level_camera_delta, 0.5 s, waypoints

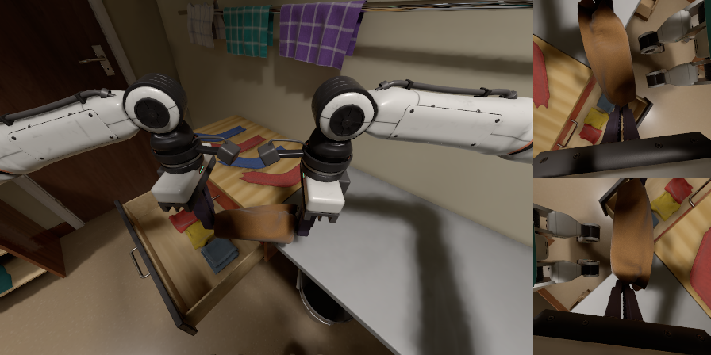R 79 340 214, -4 100 0, 9 0 100, 5. L -127 340 230, 4 100 -1, -9 0 -100, 5. Base. Head 0 42. Camera 1197, 0 67 74, 100 0 0

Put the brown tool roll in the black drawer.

R500500500500501500499 L500500500500501501495 B500500517 E501500
